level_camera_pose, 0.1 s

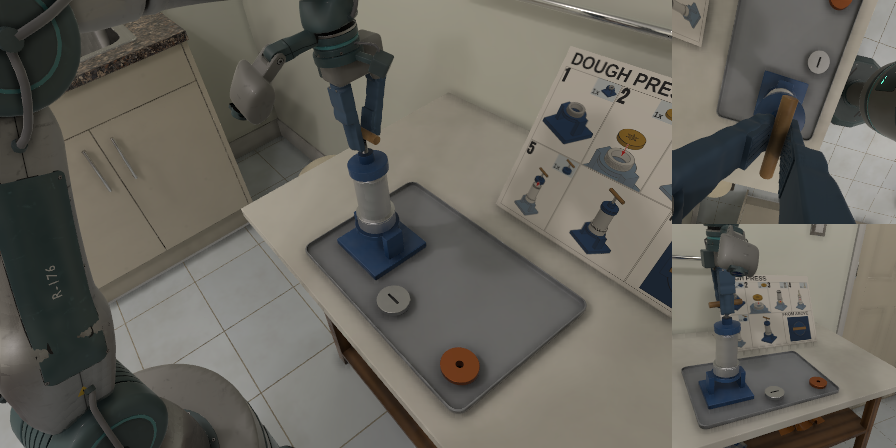R -41 427 607, 5 100 -7, -83 0 -56, 11. Camera 676, -13 70 70, 98 18 0
R490607402505600493417500444011

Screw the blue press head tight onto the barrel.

R490607401503600497417500444000
